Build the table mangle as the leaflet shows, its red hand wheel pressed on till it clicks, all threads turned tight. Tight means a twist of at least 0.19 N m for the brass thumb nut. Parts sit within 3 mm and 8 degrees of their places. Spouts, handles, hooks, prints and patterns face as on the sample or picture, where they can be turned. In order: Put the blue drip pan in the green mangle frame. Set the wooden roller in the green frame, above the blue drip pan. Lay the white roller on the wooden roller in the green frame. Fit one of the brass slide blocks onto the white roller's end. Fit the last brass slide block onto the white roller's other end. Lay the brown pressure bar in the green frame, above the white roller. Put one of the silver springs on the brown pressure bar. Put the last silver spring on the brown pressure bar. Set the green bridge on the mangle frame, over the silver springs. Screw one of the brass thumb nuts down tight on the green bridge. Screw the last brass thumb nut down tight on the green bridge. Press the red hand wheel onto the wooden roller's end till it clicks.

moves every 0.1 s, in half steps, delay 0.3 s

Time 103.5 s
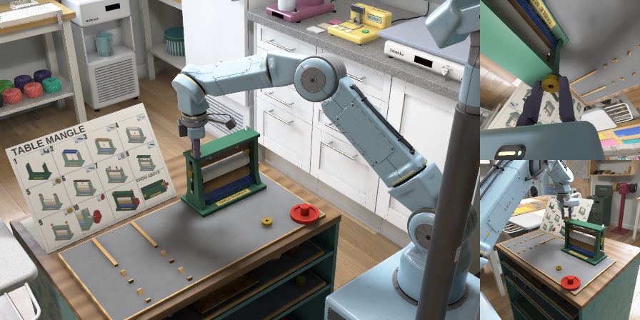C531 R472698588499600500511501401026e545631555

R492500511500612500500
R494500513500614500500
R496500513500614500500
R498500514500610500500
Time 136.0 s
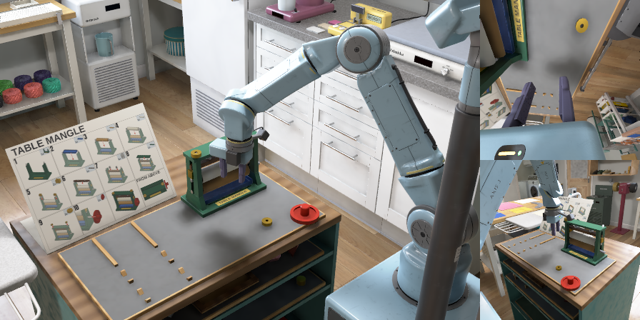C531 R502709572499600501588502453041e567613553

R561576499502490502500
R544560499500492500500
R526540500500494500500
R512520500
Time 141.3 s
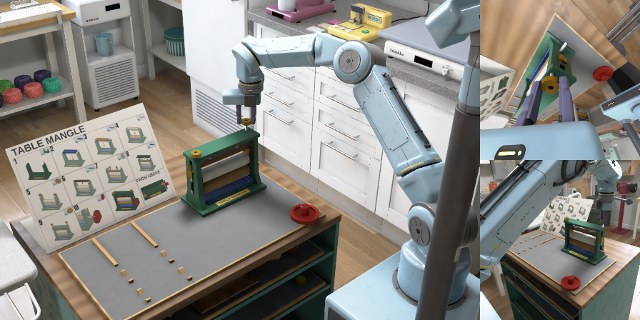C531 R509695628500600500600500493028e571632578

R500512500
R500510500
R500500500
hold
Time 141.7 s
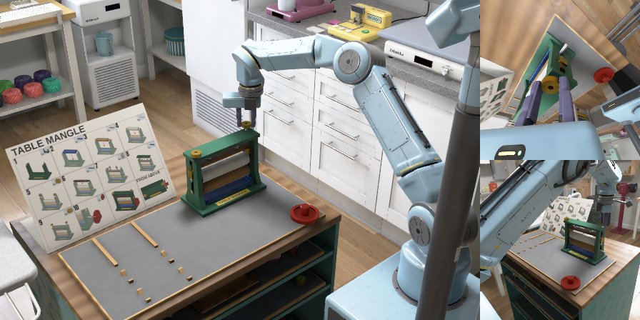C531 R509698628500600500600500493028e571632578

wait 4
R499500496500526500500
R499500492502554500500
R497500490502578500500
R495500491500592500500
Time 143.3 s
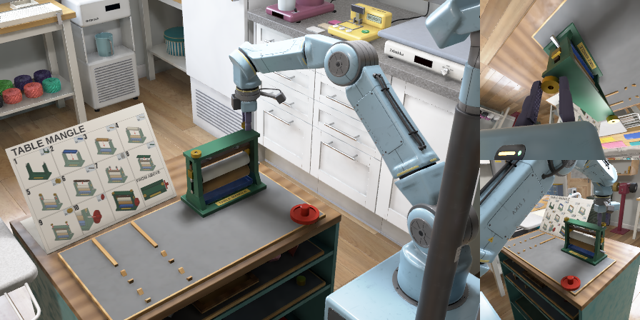C531 R506698625499600500509500400028e565629571

R489500508500612500500
R490500512500614500500
R492500513500614500500
R496500513500612500500
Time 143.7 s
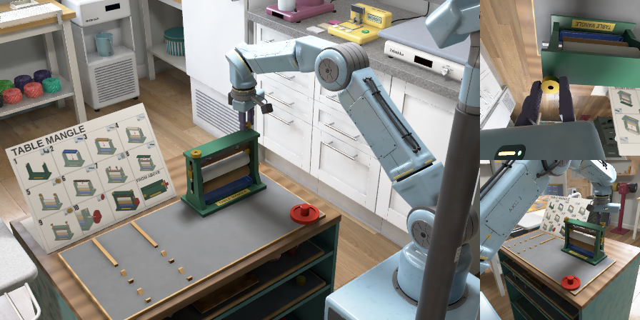C531 R504698625499600500434499425028e559630568

R498500514500612500500e484512498
R502500514500614500500
R504500514500612500500
R506500513500612500500
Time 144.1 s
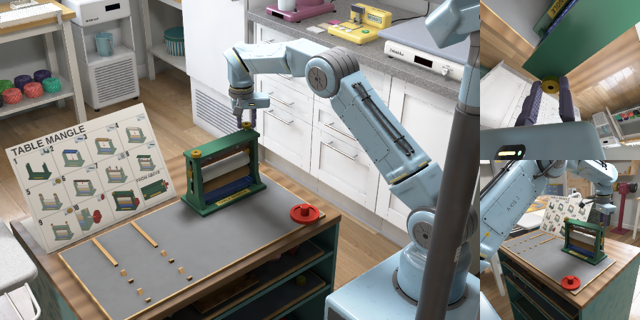C531 R502698628499600500400499499028e554632566

R510500511500612500500
R511500508500614500500
R513500506500612500500
R512500502500612500500
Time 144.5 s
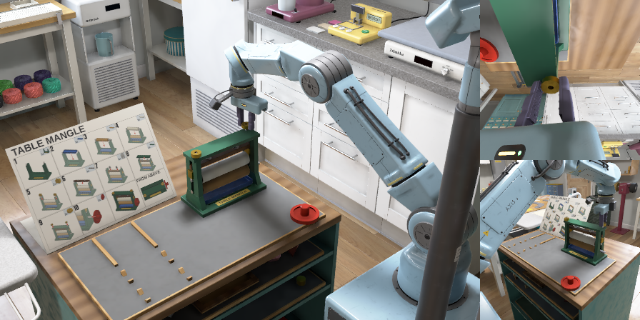C531 R503698630499600501433499574028e550634565

R514500500500610500500
R514500498500610500500
R512500496500604500500
R509500495500584500500
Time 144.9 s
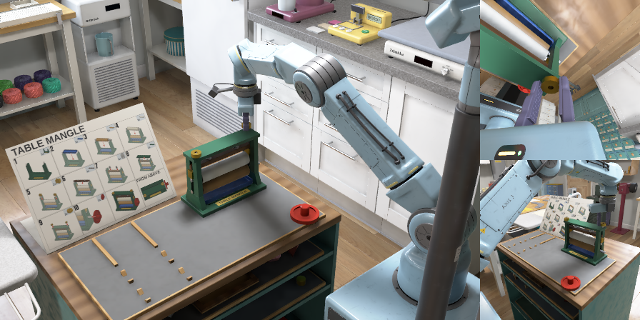C531 R506698631499600500509500600028e547635562

R505500495500556500500
R502500498500526500500
hold
hold
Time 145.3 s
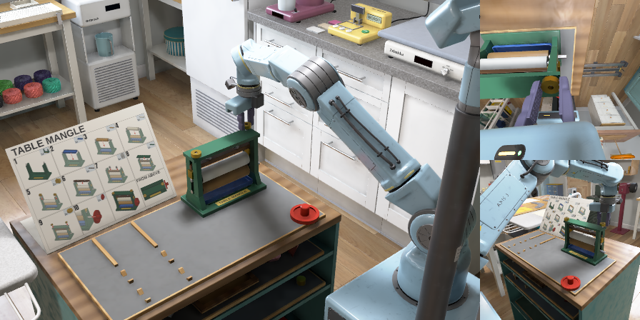C531 R508698631499600500571500571028e543636558

R500500500500500500510
R500500500500500500509
hold
hold
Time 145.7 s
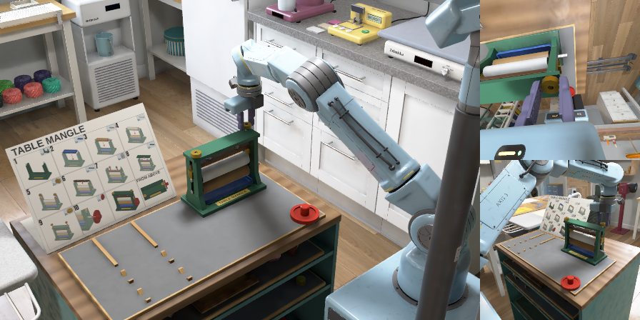C531 R508698630499600500575500566028e542636558

hold
R502500502500496500500
R505498503500490500500
R503498506500476502500
R497498507500456502500
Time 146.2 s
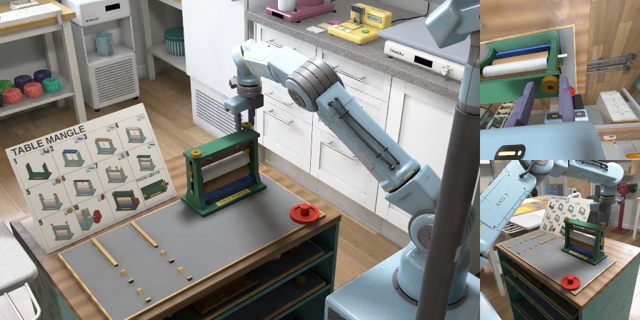C531 R508698631499600500575500566038e542636558

R491500507500426500500
R487500508500402498500
R484500504500390500500
R484500500500388500500
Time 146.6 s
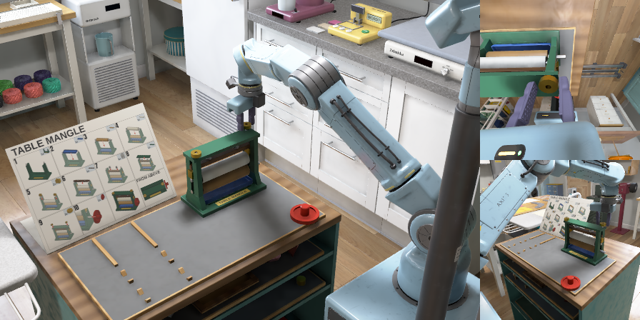C531 R508698631499600500562501579037e544635559

R484500498500388500500
R483500494500388500500
R484500490500388500500
R488498488500388500500
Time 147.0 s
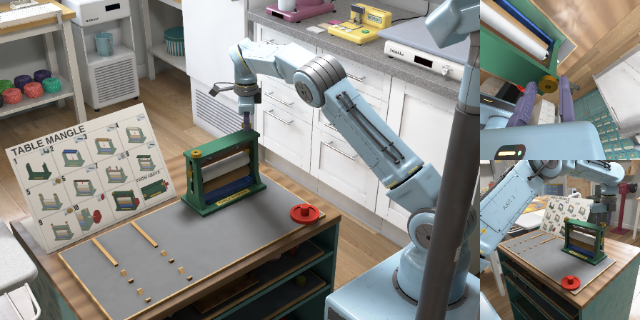C531 R505698632499600500489500599037e547636563

R490500485500388500500
R494502485500388498500
R497500482500388498500
R502500484500388500500
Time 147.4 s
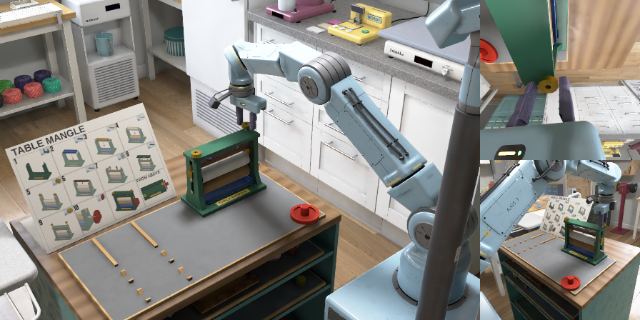C531 R502698631499600500419499558037e550635566

R506500485500390500500
R508500485500388500500
R510500486500388500500
R514500488500388500500
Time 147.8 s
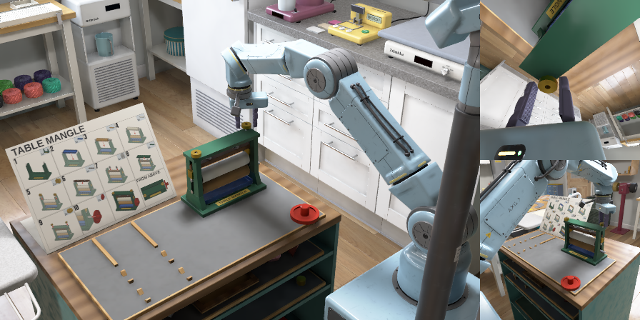C531 R501698627499600500402499478037e554633567

R515500492500388500500
R516500496500388500500
R516500500500392500500
R516500502500394500500
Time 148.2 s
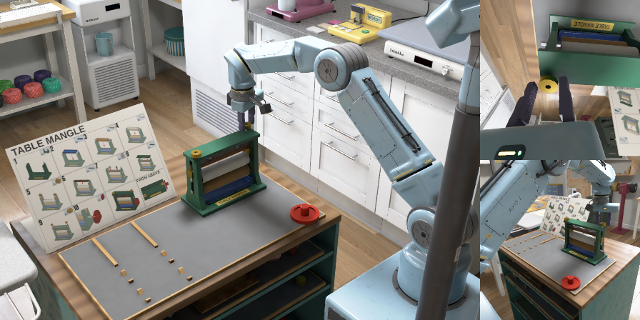C531 R504698624499600501451500413037e560629568

R515500506500394500500
R515500508500396500500
R512500510500398500500e526510524
R510500513500398500500
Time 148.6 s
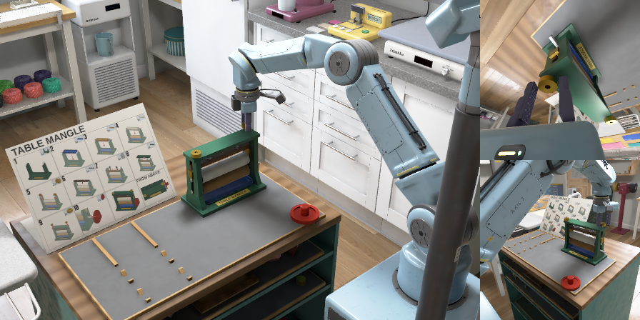C531 R507698624500600501531501405037e566628571

R506500513500406500500
R502500512500422500500
R497500509500446500500
R497500505498474500500
